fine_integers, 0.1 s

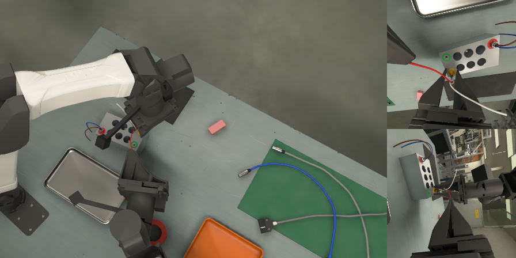R 305 120 117, 83 54 -11, 9 6 99, 0. L 370 161 62, 0 0 -100, 22 98 0, 22. Camera 198 -151 962, 27 23 -94, 64 -77 0
30466,11977,11731,9346,17190,15427,0,36998,16058,6238,3425,31192,19,2194

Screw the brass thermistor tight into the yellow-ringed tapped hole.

30445,11965,11759,9344,17206,15406,0,37124,16211,6297,-2785,31265,17,2194
